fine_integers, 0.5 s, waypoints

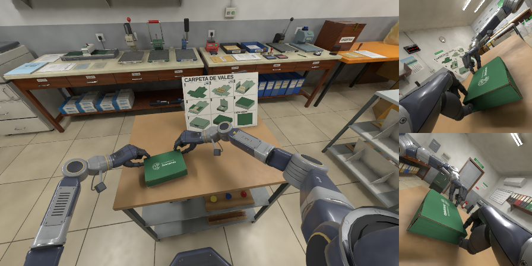R 554 19 42, 8 54 -84, 12 83 55, 12, tips 15 28 124, 15 66 125, 6 44 74, -10 41 66, -22 39 59. L 520 175 42, 28 -46 -84, -43 72 -54, 12, tips 15 -28 125, 15 -66 125, 6 -44 75, -10 -40 66, -21 -39 59. Base. Camera 111 -12 586, 71 -10 -70, -14 -99 0
55443,1861,4159,2186,29679,8829,1201,1456,2779,12410,1499,6608,12539,641,4352,7440,-971,4052,6560,-2157,3899,5945,52019,17472,4170,-7690,27697,-8156,1201,1504,-2803,12452,1473,-6642,12545,635,-4366,7455,-984,-3985,6565,-2095,-3881,5944,0,0,0

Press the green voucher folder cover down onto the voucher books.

55414,1663,3559,2250,29743,8600,957,1489,2784,12381,1512,6137,12464,633,4350,7449,-972,4056,6568,-2138,3899,5954,52019,17472,3770,-7732,27778,-7984,994,1490,-2817,12451,1580,-6101,12433,646,-4361,7411,-994,-4001,6610,-2121,-3894,5965,-13,17,-4
